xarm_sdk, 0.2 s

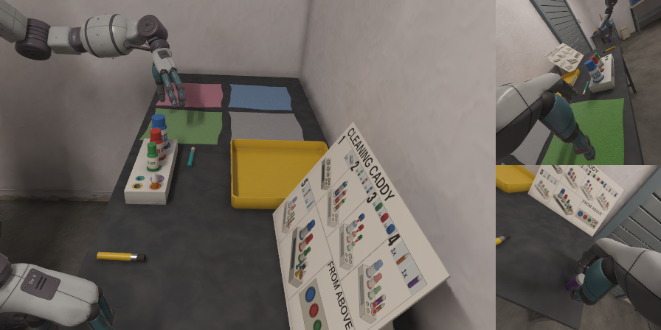R 668 -536 69, 1 1 -100, 100 -1 1, 33, tips 21 32 153, 30 85 154, 5 84 155. L 685 320 97, 14 -22 -97, -48 84 -26, 119, tips 21 14 152, 30 -130 154, 6 -130 154. Base. Camera 881 -876 611, 6 84 -54, 100 -3 6
right.set_servo_cartesian([667.6, -536.1, 69.0, 179.4, -0.4, 89.2])
right.set_gripper_position(233)
right.move_thumb(21.4, 31.6, 153.1)
right.move_index(30.0, 84.8, 154.4)
right.move_middle(5.3, 84.2, 154.5)
left.set_servo_cartesian([684.6, 320.0, 97.0, -164.9, 0.5, -150.2])
left.set_gripper_position(850)
left.move_thumb(21.5, 13.5, 151.9)
left.move_index(29.9, -129.6, 153.6)
left.move_middle(5.8, -130.2, 154.5)
base.move(0.0, 0.0, 0.0)

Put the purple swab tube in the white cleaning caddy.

right.set_servo_cartesian([667.4, -536.0, 68.9, 179.4, -0.4, 89.2])
right.set_gripper_position(182)
right.move_thumb(21.4, 35.2, 153.1)
right.move_index(30.0, 80.8, 154.4)
right.move_middle(5.4, 79.3, 154.5)
left.set_servo_cartesian([684.5, 320.0, 97.1, -164.8, 0.5, -150.2])
base.move(0.1, 0.1, 0.0)
